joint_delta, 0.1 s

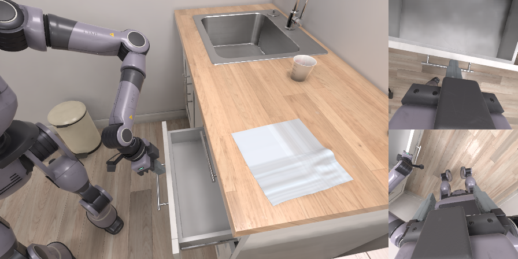R joints 123 7 -76 96 -55 102 -83, 279 11 1188, 0 0 -100, 0 -100 0, 94. L joints 52 56 -88 112 34 -78 113, 400 324 753, 29 29 -91, 72 -69 1, 0. Torso joints 381. Camera 711 96 1357, -40 54 -74, 81 58 -1

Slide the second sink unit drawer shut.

L454467495472508534516500
